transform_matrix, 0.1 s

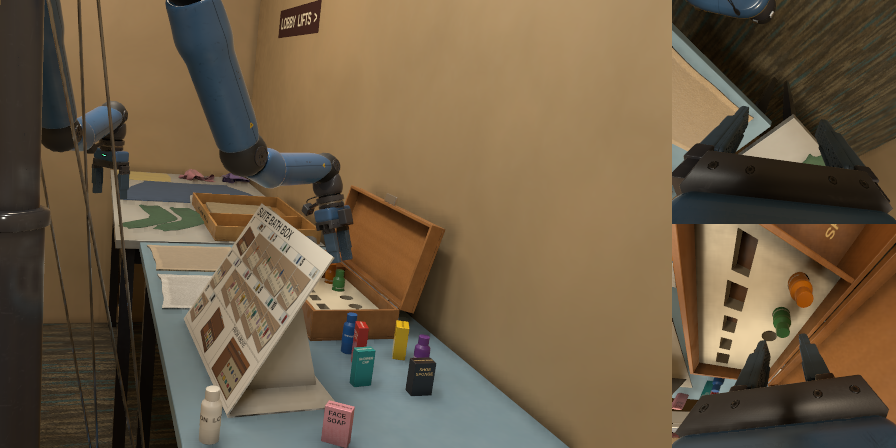R 581 -301 942, -2 -35 -94, 100 -6 0, 42. L 490 430 981, 0 0 -100, 0 100 0, 94. Base. Camera -782 -1047 1344, 85 48 -20, 51 -85 11
right matrix: 0.055 0.998 -0.017 0.581 0.936 -0.057 -0.346 -0.301 -0.347 0.003 -0.938 0.942; gripper: 0.042
left matrix: -1.000 0.000 -0.001 0.490 0.000 1.000 0.000 0.430 0.001 0.000 -1.000 0.981; gripper: 0.094
base: 0.000 0.000 0.000

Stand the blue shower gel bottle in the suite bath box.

right matrix: -0.039 0.999 -0.003 0.578 0.951 0.036 -0.306 -0.305 -0.306 -0.015 -0.952 0.953; gripper: 0.044
left matrix: -1.000 0.000 0.000 0.490 0.000 1.000 0.000 0.430 0.000 0.000 -1.000 0.981
